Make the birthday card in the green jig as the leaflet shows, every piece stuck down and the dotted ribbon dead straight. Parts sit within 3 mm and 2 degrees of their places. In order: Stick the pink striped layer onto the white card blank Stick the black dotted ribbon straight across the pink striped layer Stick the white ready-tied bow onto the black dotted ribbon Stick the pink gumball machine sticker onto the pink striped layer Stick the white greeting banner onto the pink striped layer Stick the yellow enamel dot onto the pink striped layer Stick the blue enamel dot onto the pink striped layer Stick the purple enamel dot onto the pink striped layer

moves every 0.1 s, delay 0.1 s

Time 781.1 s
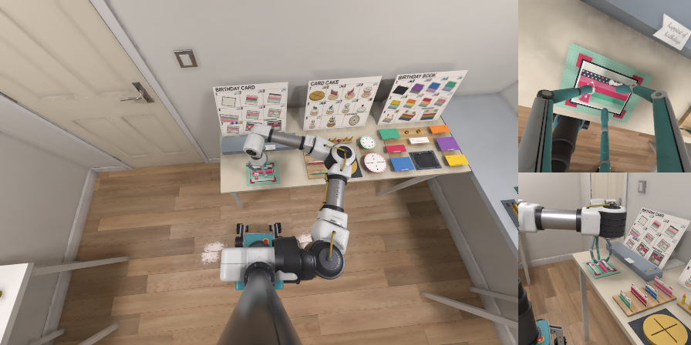C569 R500731345512599499598488482052t500467700i528516699m472516699e578656324

R514481537503545504500
R515486540503546503500
R516491542503547503500
R517495543503547503500
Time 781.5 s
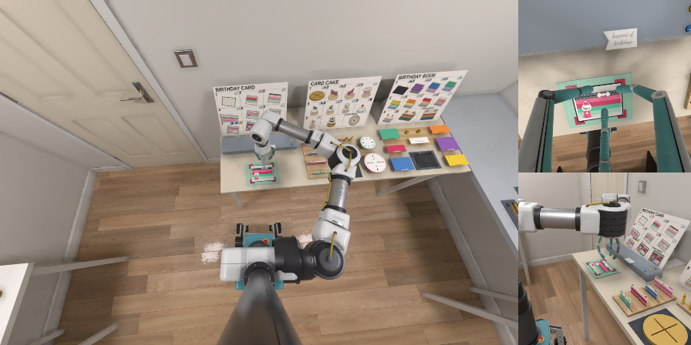C569 R504726358507600497577493437052t500468700i528516699m472516699e580655323

R517498543504546503500
R517498542504545503500
R516499540504542503500
R513499533503535503500
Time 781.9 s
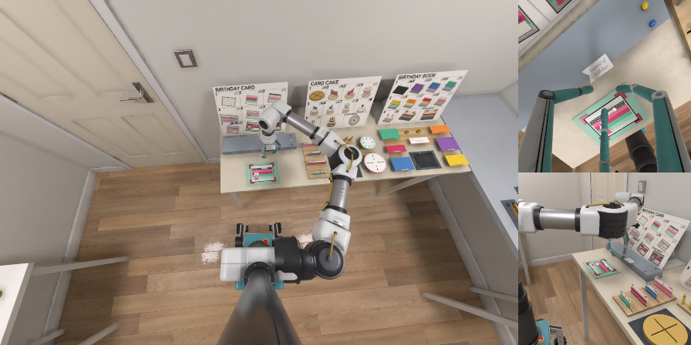C569 R510725371502600498536497407052t500468700i528516699m472516699e581655322

R509499524502525502500
R504498513502515501500
R501498506
hold
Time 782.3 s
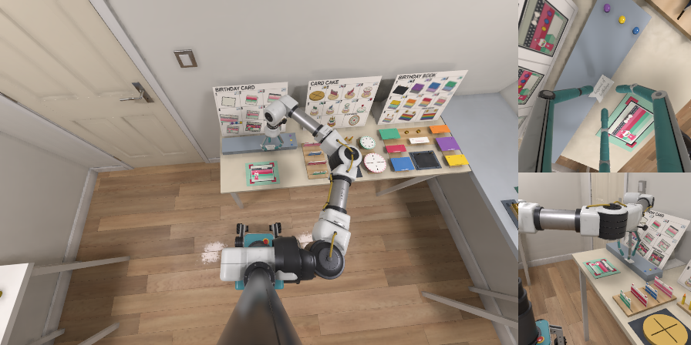C569 R512725379500600499509499400052t500468700i528516699m472516699e581656322

hold
hold
hold
R499503499
R499507499
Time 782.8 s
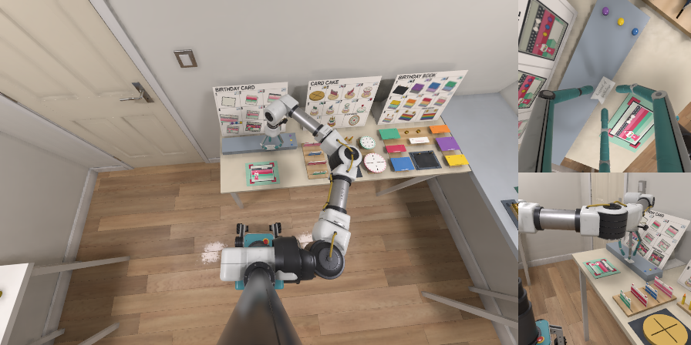C569 R512725380500600500508500400052t500468700i528516699m472516699e581656322

R499513499
R498515499
R498515499
R498512499
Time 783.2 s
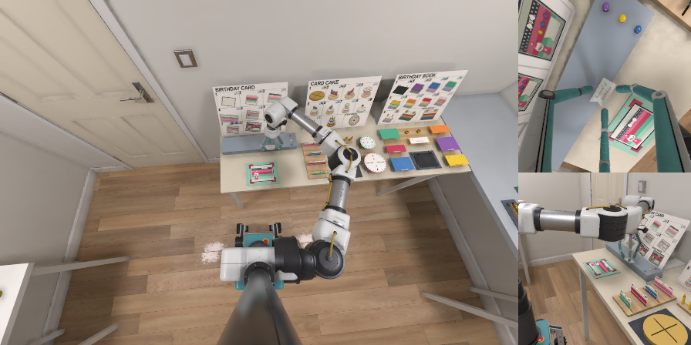C569 R512730380500600500508500400052t500468700i528516699m472516699e580658322

R499508499
hold
hold
Rt500503500i498499500m502499500
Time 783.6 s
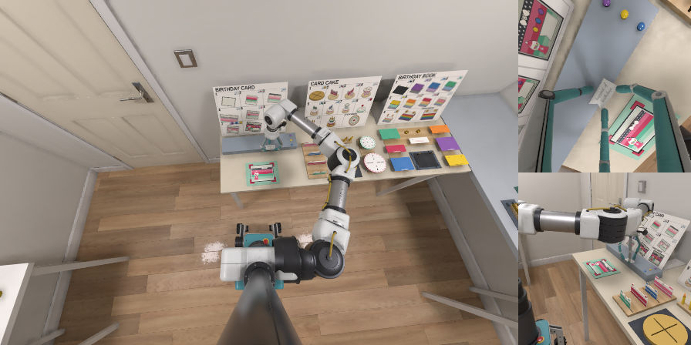C569 R512732380500600500508500400052t500468700i528516699m472516699e580659322

Rt500509500i493496500m507496500
Rt500512500i490495500m510494500
Rt500506500i490494500m510494500
Ri496497500m504496500
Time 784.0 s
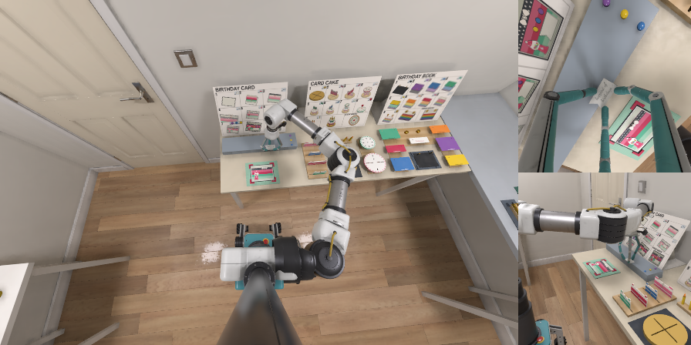C569 R512731380500600500508500400037t500477700i521514700m479514700e580659323

Ri496496500m505495500
Rt500504499i496496499m504496499
Rt500506499i494495498m506495498
hold
Rt500504499
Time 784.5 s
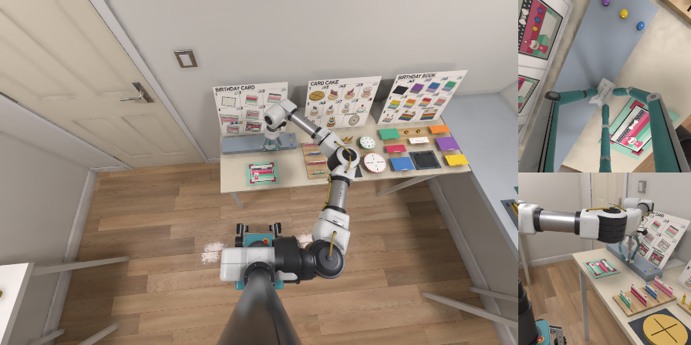C569 R512731380500600500508500400031t500480699i519514699m482514700e580659323

Rm505494498
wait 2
R500499500
R500497500
R500493500
R499490500
R499487499
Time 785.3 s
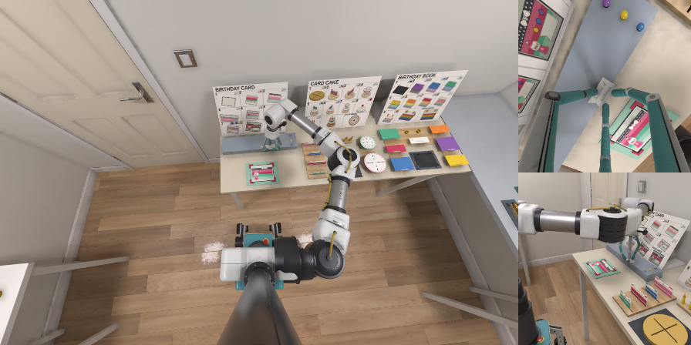C569 R512730380500600500508500400029t500478699i516512699m484512699e580658322

R499488498
R499491498
hold
hold
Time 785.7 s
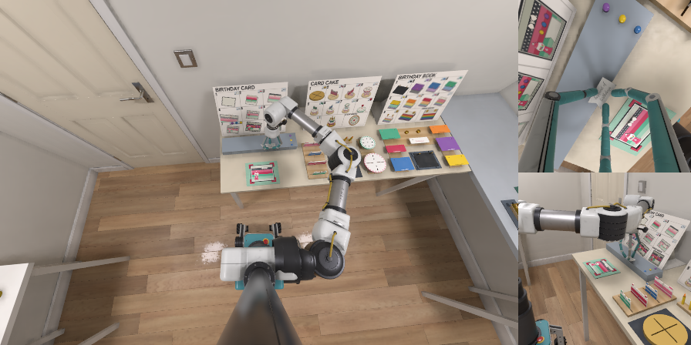C569 R512728380500600500508500400029t500478699i516512699m484512699e581657322

hold
hold
R498499492
R497499482
R495499466
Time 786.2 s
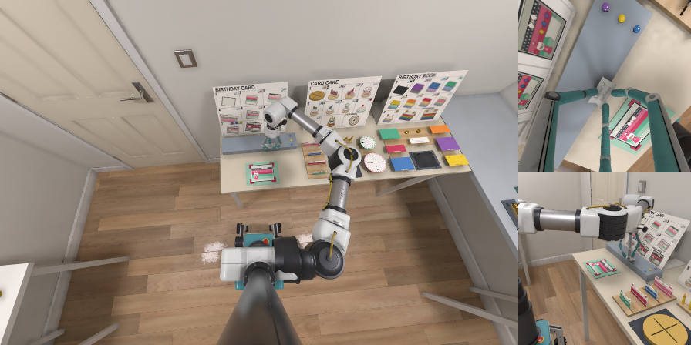C569 R512727378500600500508500400029t500478699i516512699m484512699e581657322

R494499452
R492499441
R492499436
R492502437e517502491
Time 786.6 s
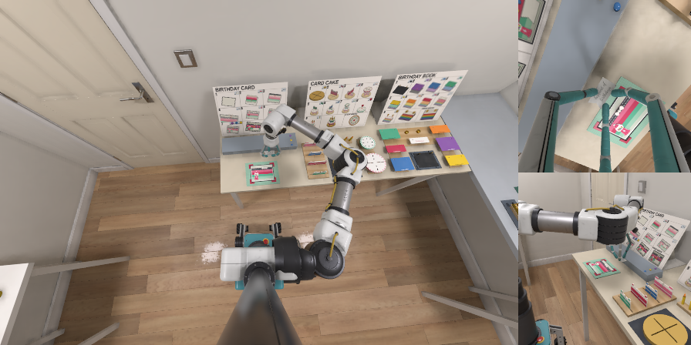C569 R510727362500600501508501400029t500478699i516512699m484512699e588658319

R492506439
R492513442
R492520445
R494524455
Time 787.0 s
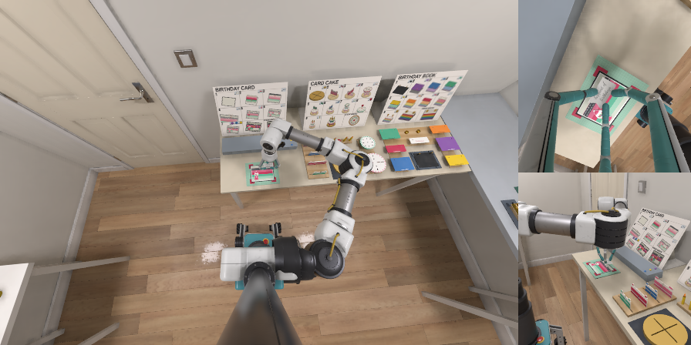C569 R507731343500600501508501400029t500478699i516512699m484512699e592660317

R496524466
R497519480
R498514489499500500500
hold
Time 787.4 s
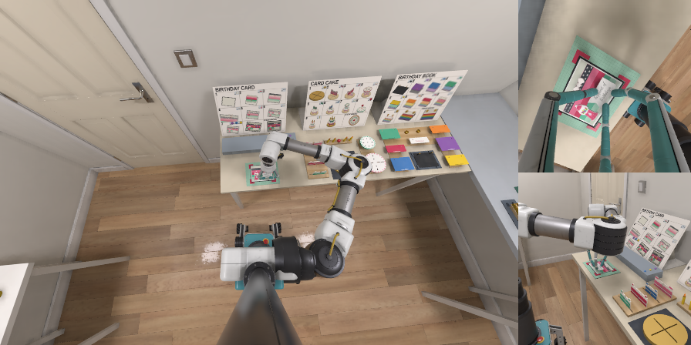C569 R507738335500600500508500400029t500478699i516512699m484512699e593664316

R499504498
hold
hold
hold
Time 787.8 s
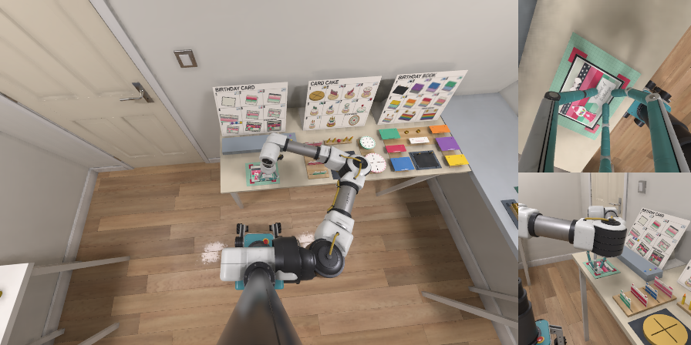C569 R506739335500600500508500400029t500478699i516512699m484512699e593664315

R499500499
R499501499
R499502499
R499503499
hold
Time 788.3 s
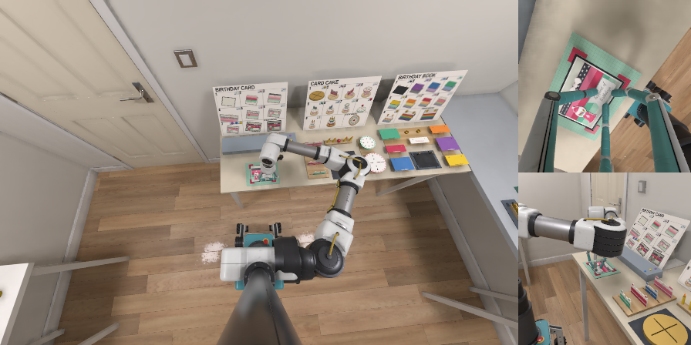C569 R506740335500600500508500400029t500478699i516512699m484512699e593665316

Rm502496499
Rt500502500i501498500m499498500
Rt500496500i506500500m494501500
Rt500493501i509502501m491502501
Rt500492501i509503501m491503501
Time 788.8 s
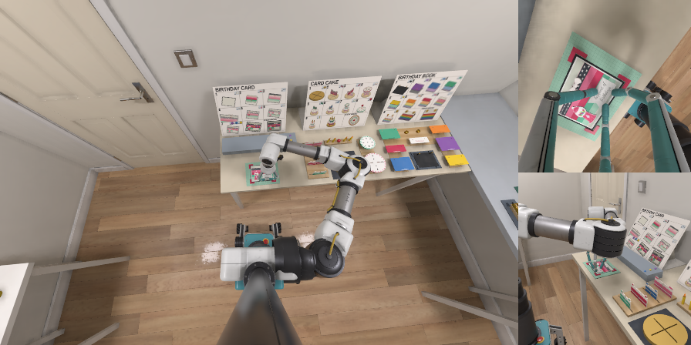C569 R506740335500600500508500400035t500477699i521512699m479513699e593665316

Rt500491501
Rt500492501i502501500
hold
Rt500499500
Rm497501500
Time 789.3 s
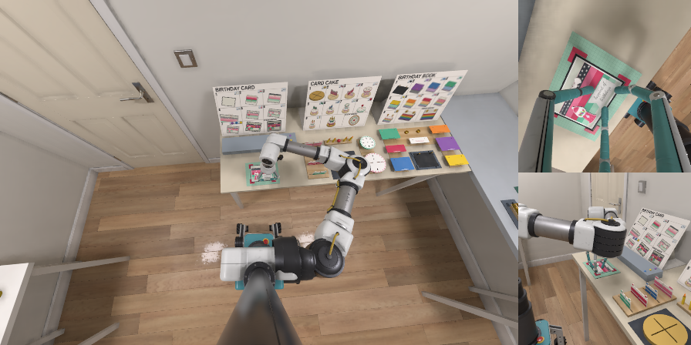C569 R506740335500600500508500400047t500469699i525514699m474515699e593665316

hold
Rt500501500
hold
Rt500503499i497498499m503498499
Rt500504499i495497499m505497499
R499498499m505497499
R499494499t500503500m504498500
R499492499t500502500i500500501m501500500
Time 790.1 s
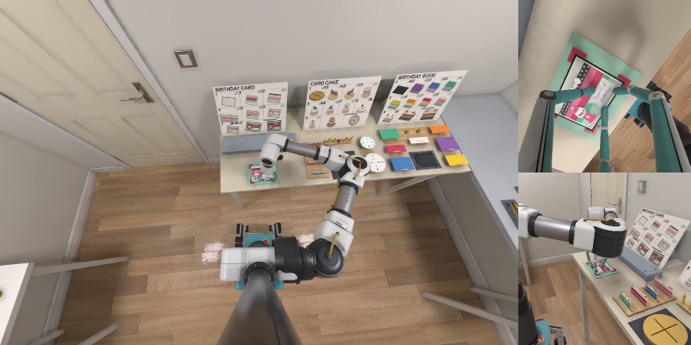C569 R506740335500600500508500400038t500473699i521512698m478512698e593665316

R499491499t500498501i504502501m497502501
R500492497498500500500t500496501i505503501m495503501
R500493494495500499500
R500495491491500499500
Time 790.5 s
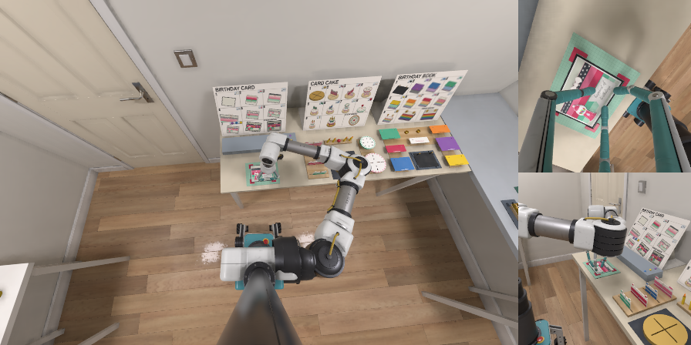C569 R507738334500600499508499400044t500471699i524514699m476514699e593664316

R500497488489500499500
R500500489490500499500
R500503493
R499505496
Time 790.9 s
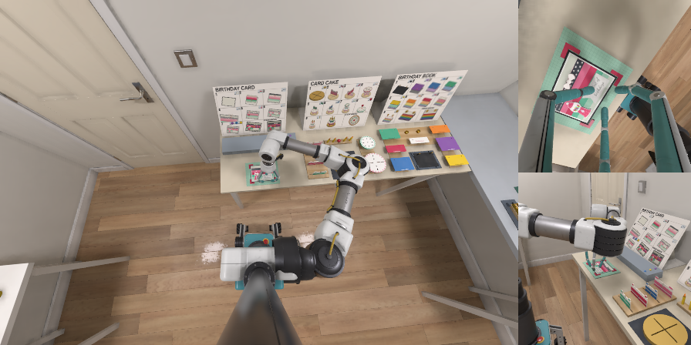C569 R507737330501599488508488401046t500471700i525515699m475515699e592665316

R499507498
R499506498499500500500
hold
hold
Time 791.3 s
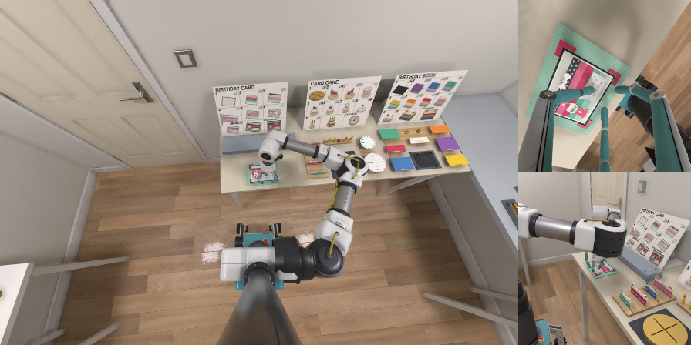C569 R507738330501599487508487401045t500471699i525515699m475515699e591666316

hold
R500501499
R500498499
R500493499500499500500t500499501
R501487500501498500500
R502482504503494500500
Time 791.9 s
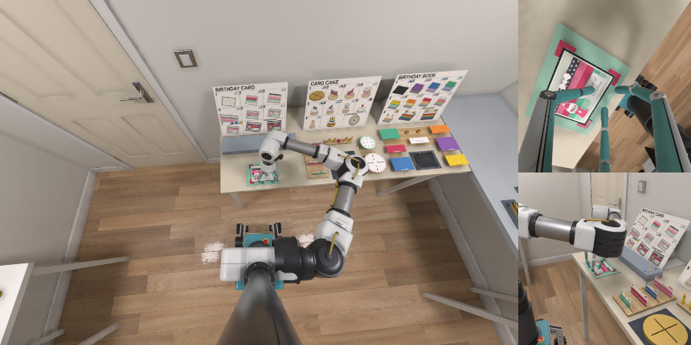C569 R507737330501599487509487401046t500470700i525515699m475515699e592665316

R505480507506491501500
R507482511508487501500
R508484512509486502500
R507487510508487501500
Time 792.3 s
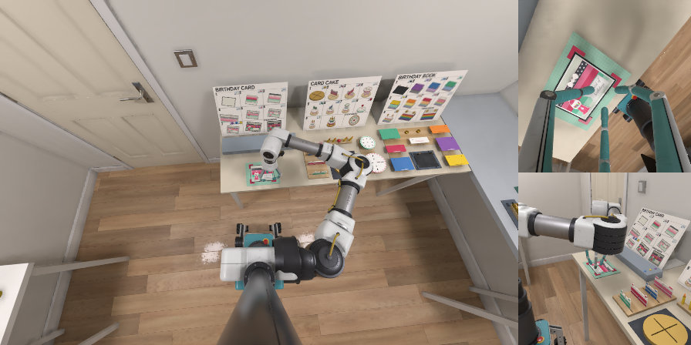C569 R509732334501600494521494402046t500470700i525515699m475515699e594661315

R505490508506491501500
R503494504504494500500
R501497502
R499499500501499500500
